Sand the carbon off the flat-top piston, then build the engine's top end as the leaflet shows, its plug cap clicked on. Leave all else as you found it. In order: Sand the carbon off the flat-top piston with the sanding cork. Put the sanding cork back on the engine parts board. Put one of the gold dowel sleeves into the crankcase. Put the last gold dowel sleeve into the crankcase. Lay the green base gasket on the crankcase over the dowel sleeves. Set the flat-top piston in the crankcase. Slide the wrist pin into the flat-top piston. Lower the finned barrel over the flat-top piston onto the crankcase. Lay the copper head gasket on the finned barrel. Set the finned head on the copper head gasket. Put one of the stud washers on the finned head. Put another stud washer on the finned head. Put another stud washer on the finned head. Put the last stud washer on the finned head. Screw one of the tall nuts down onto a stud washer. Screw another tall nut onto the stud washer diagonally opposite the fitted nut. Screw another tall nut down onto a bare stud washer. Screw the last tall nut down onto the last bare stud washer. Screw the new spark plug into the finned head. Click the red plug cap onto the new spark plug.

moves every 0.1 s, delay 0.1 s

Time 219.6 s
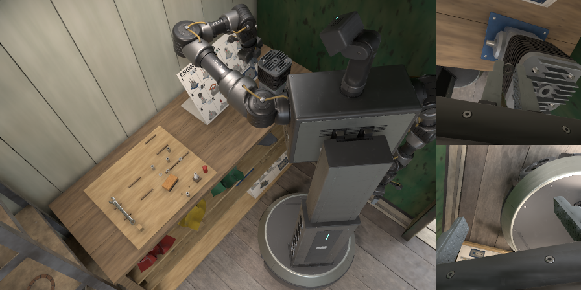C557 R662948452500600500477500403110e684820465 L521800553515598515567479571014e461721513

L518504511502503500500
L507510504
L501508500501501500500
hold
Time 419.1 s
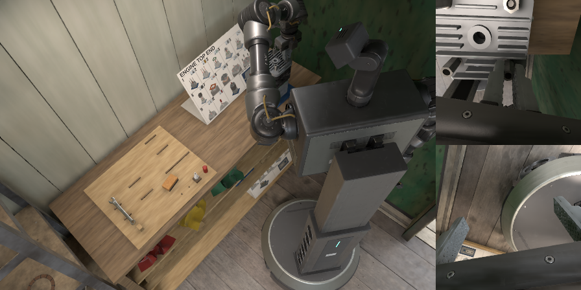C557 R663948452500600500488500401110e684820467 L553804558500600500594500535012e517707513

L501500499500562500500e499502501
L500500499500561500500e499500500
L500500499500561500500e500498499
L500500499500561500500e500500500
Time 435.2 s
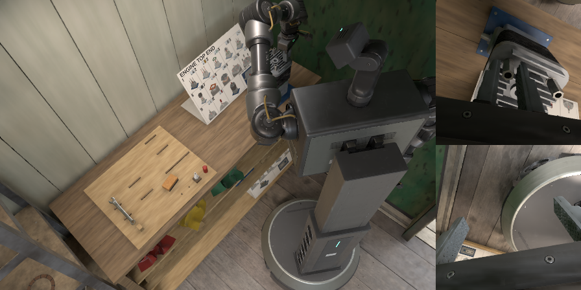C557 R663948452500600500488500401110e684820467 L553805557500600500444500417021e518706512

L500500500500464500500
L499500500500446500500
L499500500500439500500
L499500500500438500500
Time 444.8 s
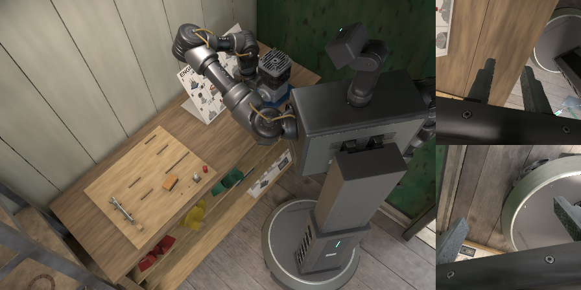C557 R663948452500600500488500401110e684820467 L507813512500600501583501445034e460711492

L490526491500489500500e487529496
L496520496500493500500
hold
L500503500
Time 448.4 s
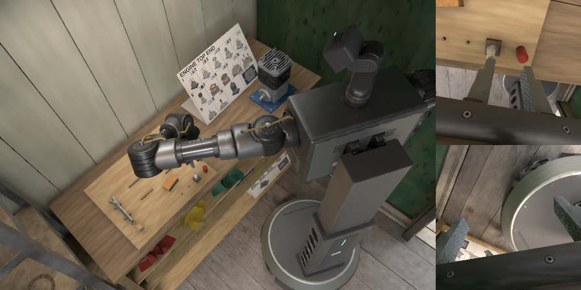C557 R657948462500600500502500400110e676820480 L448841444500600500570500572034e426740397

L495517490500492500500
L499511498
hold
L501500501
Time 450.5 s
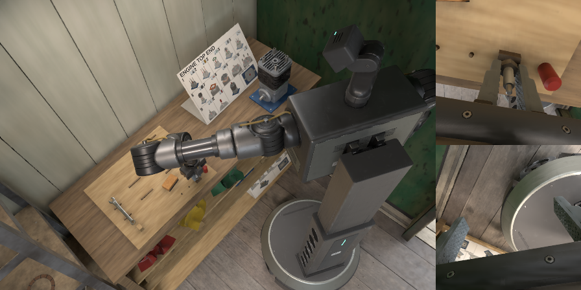C557 R657948462500600500502500400110e675820480 L447860441500600500570500571020e426745403

L500489500
L501478500500498500500
L502463501500493500500
L503451502500487500500
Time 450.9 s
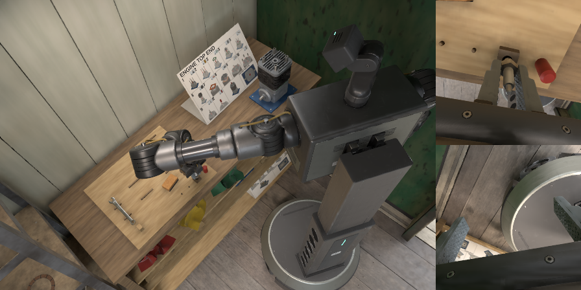C557 R657948462500600500502500400110e675820480 L447851442500600501567500574020e426742398

L506443506500483500500
L509441510499481500500
L513441516499480500500
L517445520499479500500
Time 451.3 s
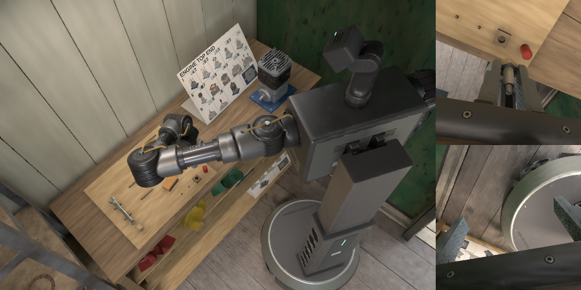C557 R657948462500600500502500400110e675820480 L450828445500600501546499589020e427738394

Re500500500 L516459519499483500500e497489524
L513474514499488500500e498487521
Re500500500 L510481512500491500500e499484519
L510483511500491500500e499482518
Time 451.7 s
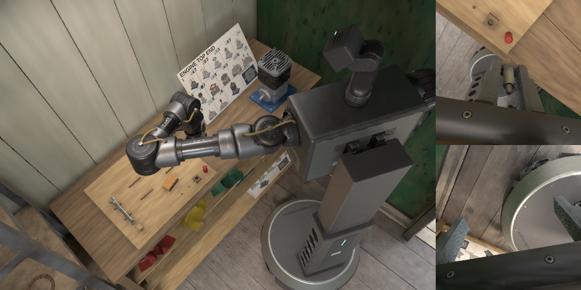C557 R657948462500600500502500400110e675820480 L455815451499600500530500595020e425735400

L510483511500491499500
L516478517499488499500
L524471528500482500500
L532467537500477500500e510457556
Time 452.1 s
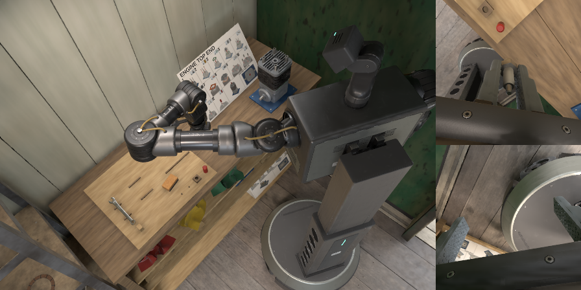C557 R657948462500600500502500400110e676820480 L461805459500600500510500599020e425724414

L536467542500475499500e518451559
L537471542500474499500e524453557
L538474543500474499500
L539476544500473499500
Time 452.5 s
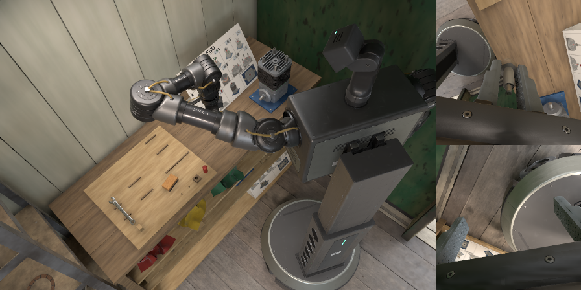C557 R657948462500600500502500400110e675820480 L474795475499600500479500598020e430710432

L539479544500473499500
L539481545500474500500
L540482546500474500500e538479545
L540484545501474500500e540482541
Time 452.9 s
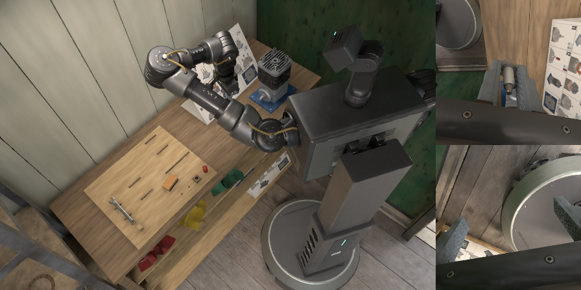C557 R657948462500600500502500400110e675820480 L491785496499600499441500581020e447696459

L541485546501473500500e541486539
L540486545501474499500e542491537
L540486546500475499500
L540487546500476500500
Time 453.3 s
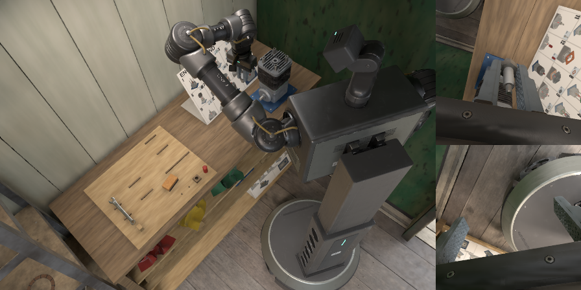C557 R657948462500600500502500400110e675820480 L507779516500600500416500553020e464691476

L540489546501476500500
L541490546501476500500e554492526
L541491546501477500500e558493523
L540492547501479500500e560501524
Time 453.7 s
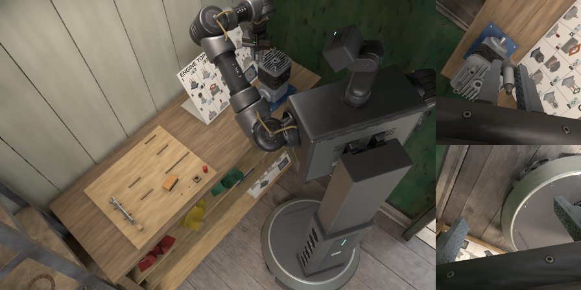C557 R657948462500600500502500400110e675820480 L521776533500600499403500526020e479690486

L540496547501480500500e560510524
L538506545501481500500e560518523
L534519540501482500500
L524532529500486500500
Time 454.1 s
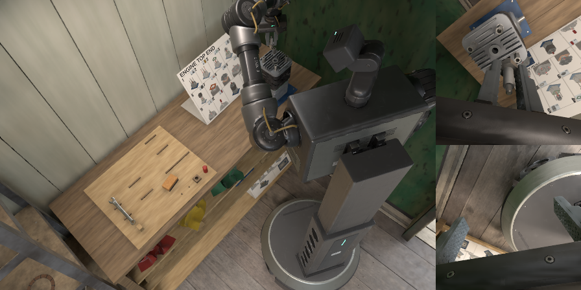C557 R657948462500600500502500400110e675820480 L538777554500600500400500495020e510696499

L511541515501492500500
L501539504501497500500
L496530500
L496518499
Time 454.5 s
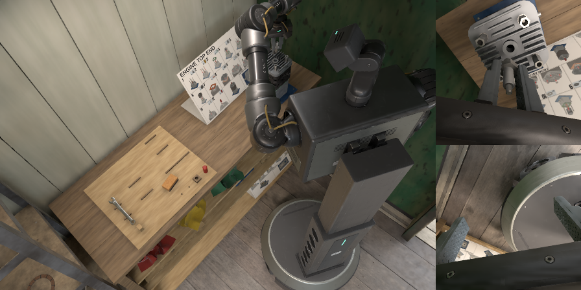C557 R657948462500600500502500400110e675820480 L541791558500600500401500487020e514706503

hold
hold
hold
hold
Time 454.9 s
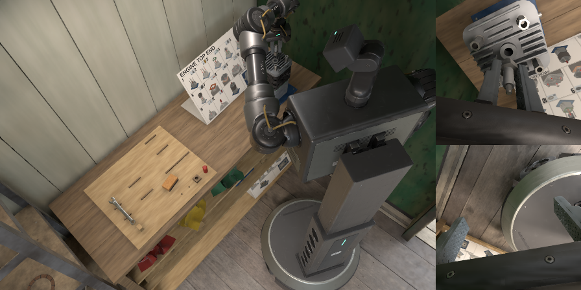C557 R657948462500600500502500400110e675820480 L541794558500600500401500487020e513709504

hold
hold
hold
L500500500
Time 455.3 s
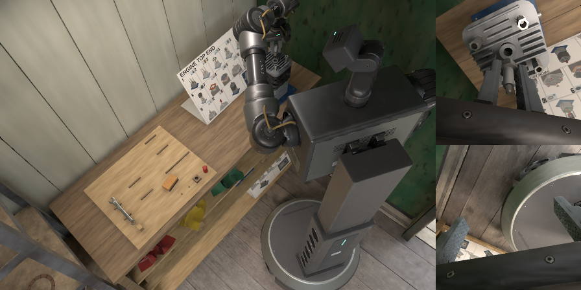C557 R657948462500600500502500400110e675820480 L541794558500600500401500487020e513709504

hold
hold
hold
L500507499
L500514498
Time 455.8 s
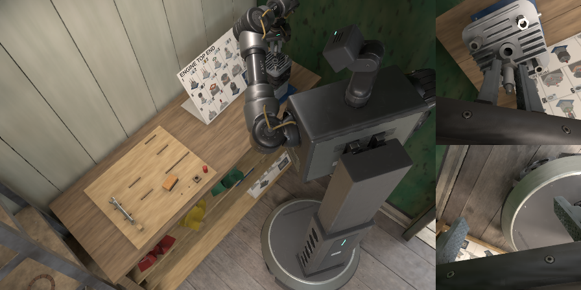C557 R657948462500600500502500400110e675820480 L541795558500600500401500487020e513710504

L500519498
L500518500
L500514500
L501509500
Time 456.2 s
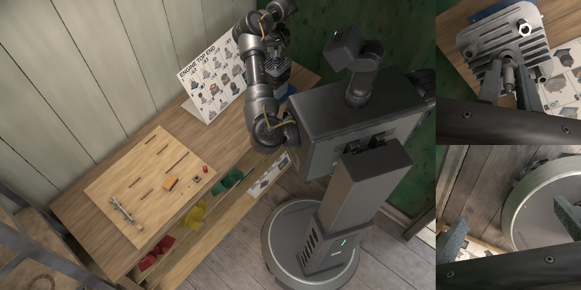C557 R657948462500600500502500400110e675820480 L541802558500600500401500487020e512714505

L500506500
L500506499500504500500
L500504499500524500500
L500502500500547500500
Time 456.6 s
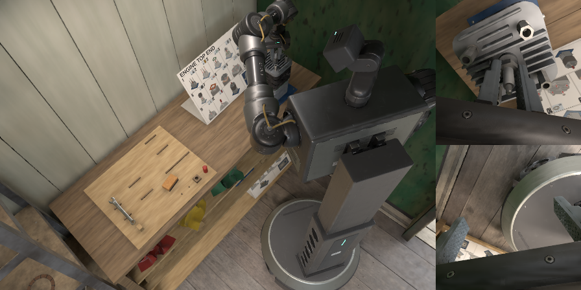C557 R657948462500600500502500400110e675820480 L541804558500600500400500500020e512715505

L499501499500559500500
L499501499500561500500
L499501499500561501500e502496499
L499501499500562501500e500501500
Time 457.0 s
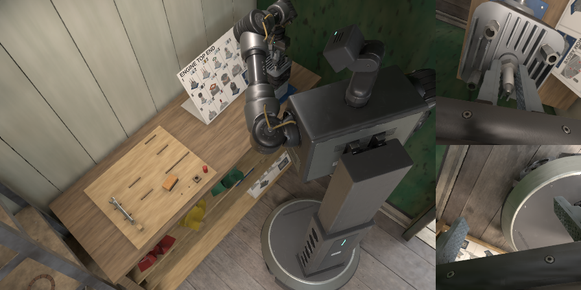C557 R657948462500600500502500400110e675820480 L541804558500600500434500575020e513712504

L499501499500561500500e499501500
L499501499500562500500e500500500
L499501499500562500500e501502501
L499501500500562500500e500503501
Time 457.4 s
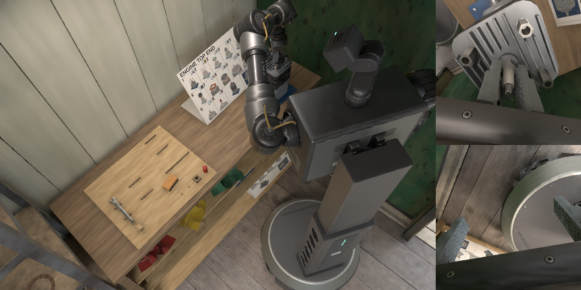C557 R657948462500600500502500400110e676820480 L541804558500600500515500599020e513712504

L498501500500561500500e499501500
L498501500500562501500e500499499
L498501500501562501500e500499500
L499501500500561500500e500500500
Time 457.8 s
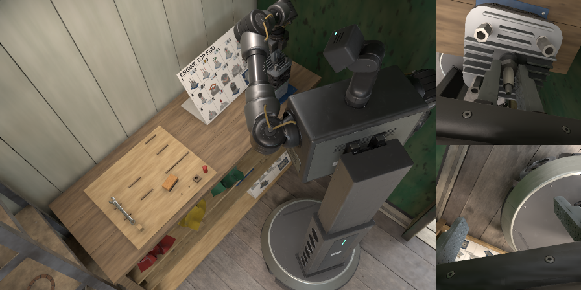C557 R657948462500600500502500400110e676820480 L541804558500600500586500552020e513712504

L499501500500561500500e500501500
L499501500500562500500e500501500
L499501500500562500500e499501500
L499501500500561500500e499500500
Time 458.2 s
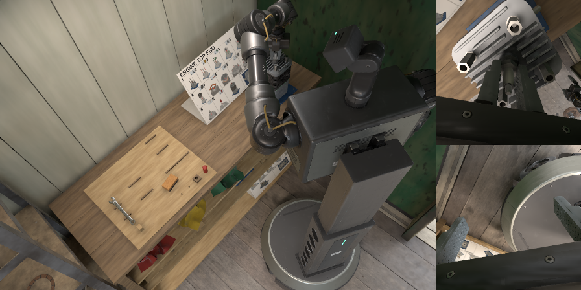C557 R657948462500600500502500400110e676820480 L541804558500600500595500468020e514712505

L499501500500562500500e500501500
L499501500500562500500e500500500
L499501500500561500500e500500500
L499501500501561500500e501500501
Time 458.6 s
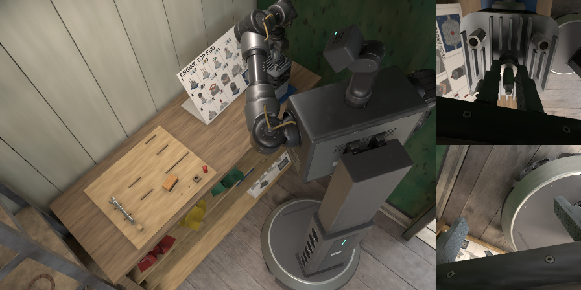C557 R657948462500600500502500400110e675820480 L541804558500600500537500407020e514712505

L499501500501562500500e500499500
L499501500500558500500
L499501500500538500500
hold
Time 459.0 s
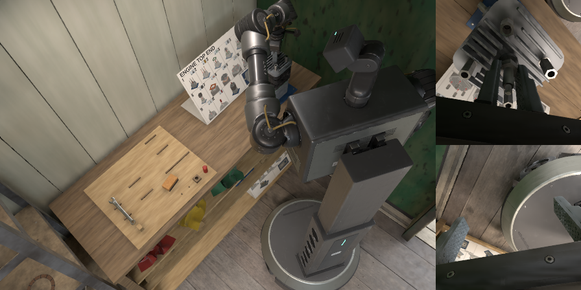C557 R657948462500600500502500400110e675820480 L541804558500600500463500407020e514710504

L500500500500503500500
hold
hold
L499501500500499500510
hold
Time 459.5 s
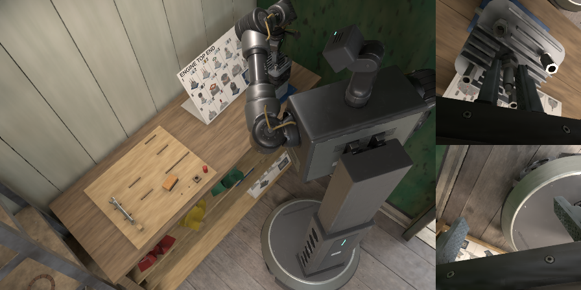C557 R657948462500600500502500400110e675820480 L541804558500600500461500408020e515710504

hold
hold
hold
hold
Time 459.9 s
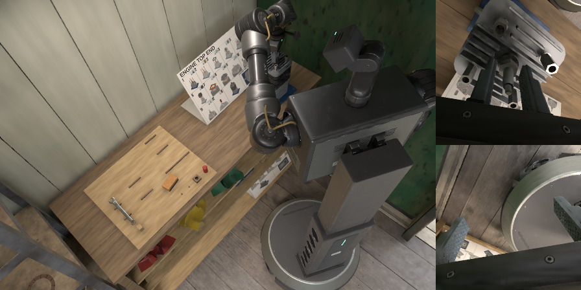C557 R657948462500600500502500400110e675820480 L541805558500600500461500408030e514710504

L501499500500487500500
L500499500500464500500
L500500500500446500500
L499501500500440500500
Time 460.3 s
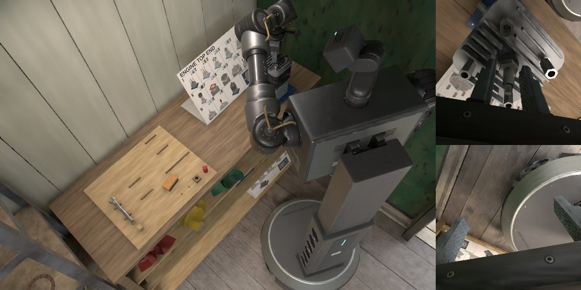C557 R657948462500600500502500400110e676820480 L541804558500600500493500400030e513713505

L499500500500438500500
L499500499500438500500
L500500499500438500500
L500500500500439500500e500505501
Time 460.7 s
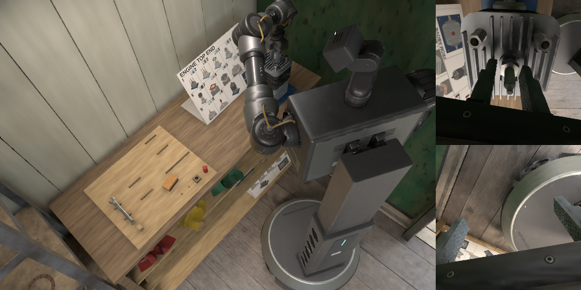C557 R657948462500600500502500400110e676820480 L541805558500600500571500430030e511719506

L500500500500438500500e502498500
L500499500500438500500e502498500
L501500499500438500500e501500500
L500500500500439500500e501501500
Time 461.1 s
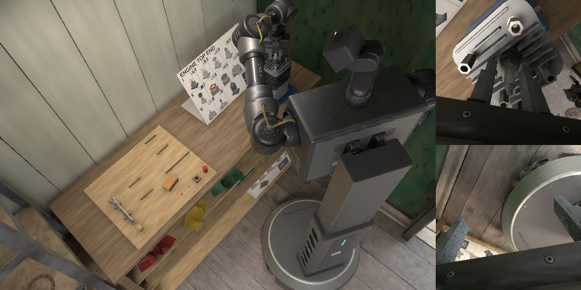C557 R657948462500600500502500400110e676820480 L541804558500600500600500510030e511718506

L500500500500439500500e500500500
L500500500500439500500e501499500
L500500500500438500500e501500500
L500500500500438500500e500501500
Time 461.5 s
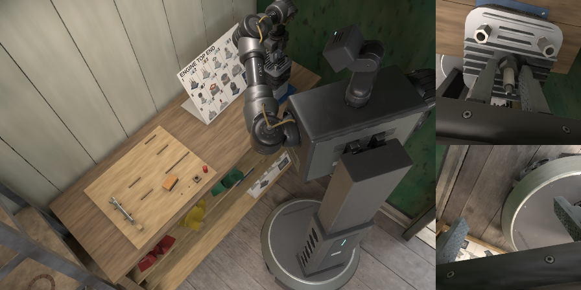C557 R657948462500600500502500400110e675820480 L541805558500600500557500582030e511718506

L500500499500438499500e498500500
L500500500500439500500e499498499
L499500500500438500500e500500500
L500499500500438500500e500500500
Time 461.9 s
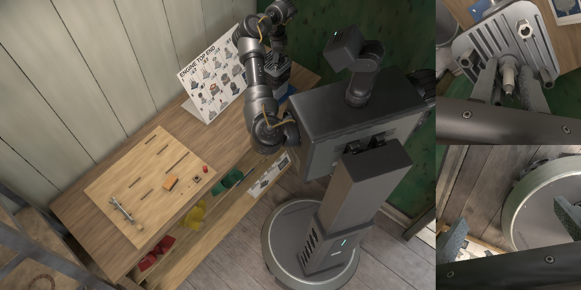C557 R657948462500600500502500400110e675820480 L541805558500600500474500597030e511718506

L500500499500438500500e500500500
L500500500500439500500e501501500
L500500500500438499500e499500500
L500500500500438499500
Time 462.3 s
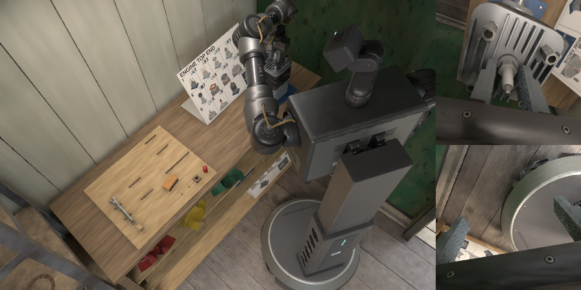C557 R657948462500600500502500400110e675820480 L541804558499600500414499552030e511718506

L500500500500452500500
L499500499500474500500
hold
hold
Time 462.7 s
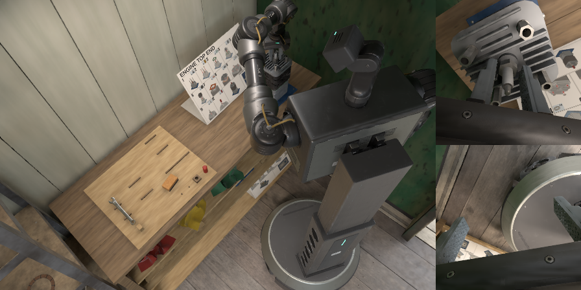C557 R657948462500600500502500400110e676820480 L541804558500600500401500487030e510721506

L500500500
L500500500500501500486
hold
hold
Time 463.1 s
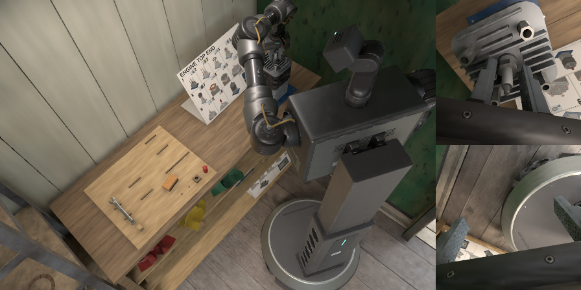C557 R657948462500600500502500400110e676820480 L541804558500600500401500488023e510721506

L500500500
L499500500500504500500
L499500500500524500500e503492499
L499500500500546500500
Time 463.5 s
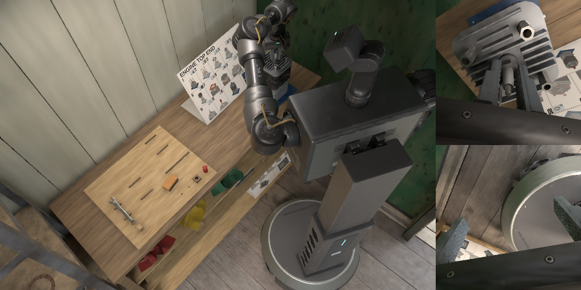C557 R657948462500600500502500400110e676820480 L541804558500600500400500493020e510721506

L500500500500558501500
L500500500500562501500
L500500500500563500500e507484497
L500500500500562500500
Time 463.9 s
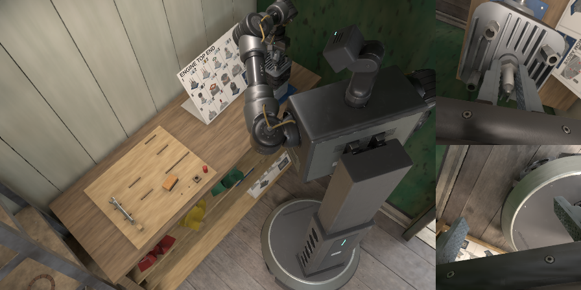C557 R657948462500600500502500400110e675820480 L541805558500600500434500575020e513714505

L500500500500562500500e503492498
L500500500500561500500e499499499
L500500500500562500500e500501500
L500500500501561500500e500500500
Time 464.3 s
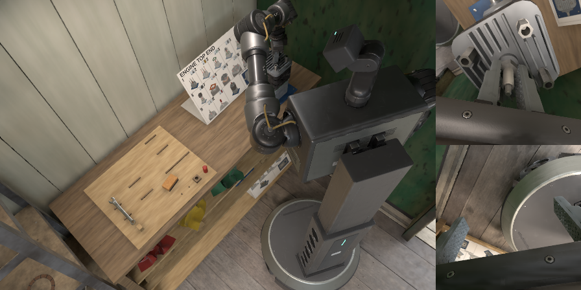C557 R657948462500600500502500400110e675820480 L541805558500600500504500600020e514712505

L500500500501562500500e499499500
L500500500500562500500e499501500
L500500500500562500500e499501500
L500500500500562500500e498500499
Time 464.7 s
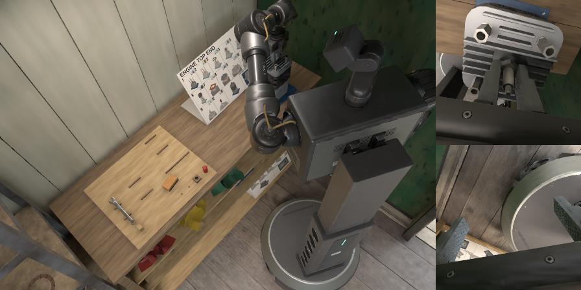C557 R657948462500600500502500400110e675820480 L541805558500600500585500552020e514712505

L500500500500562500500e499499499
L500500500500562500500e499499499
L500500500500561500500e500498499
L499500500500562500500e498501500
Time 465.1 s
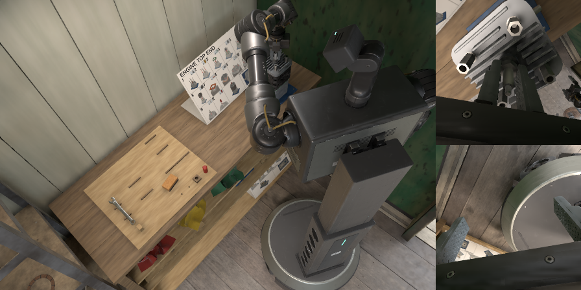C557 R657948462500600500502500400110e676820480 L541805558500600500598500479020e514712505

L499500500500562500500e498501500
L499500500500562500500e498501500
L499500500500561500500e499498499
L499500500500562500500e499500500
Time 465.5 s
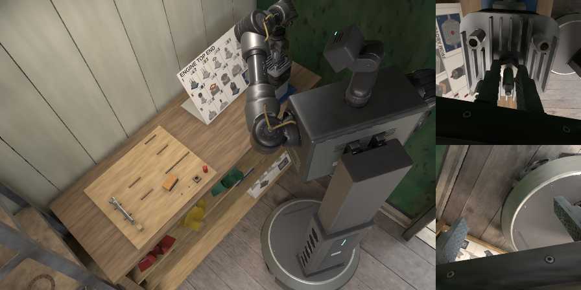C557 R657948462500600500502500400110e676820480 L541805558500600500537500407020e514712505

L499500500500562500500e499500500
L499500500500558500500
L499500500500537500500
L499500500500515500500
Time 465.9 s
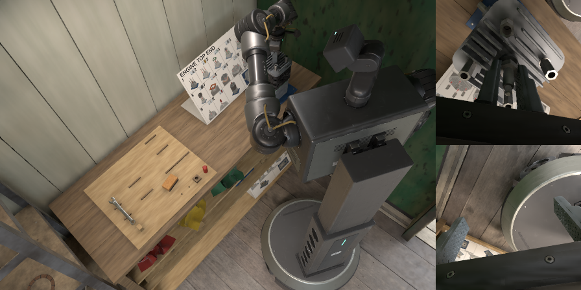C557 R657948462500600500502500400110e675820480 L541805558500600500464500407020e514711504

L499500500500503500500
hold
hold
L499500500500500500510
hold
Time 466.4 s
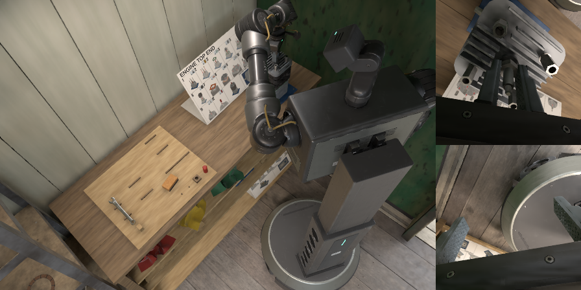C557 R657948462500600500502500400110e675820480 L541805558500600500461500408020e514711504

hold
hold
hold
hold
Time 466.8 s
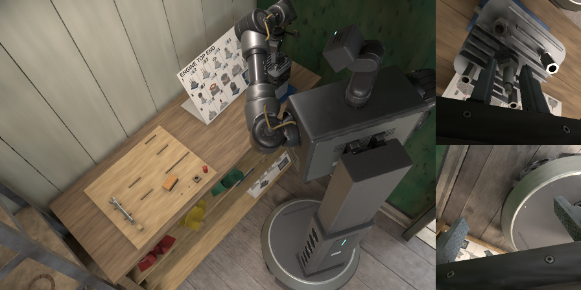C557 R657948462500600500502500400110e675820480 L541805558500600500461500408030e514711504

L501500500500487500500
L501500500500463500500
L500500500500446500500
L499500499500440500500
